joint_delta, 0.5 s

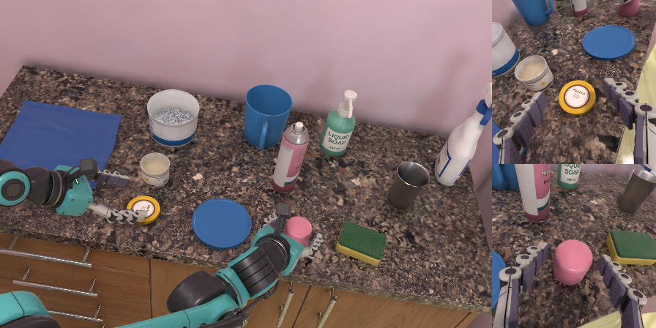R joints -4 36 130 25 36 150, 789 -67 52, 79 30 -53, 35 -94 0, 76. L joints 7 1 142 22 38 153, 545 180 61, 81 -13 -57, -16 -99 0, 86. Torso joints 27. Camera 252 -412 903, 48 47 -74, 78 -61 12

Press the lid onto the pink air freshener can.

R499517510498500503500 L500500501500500500500
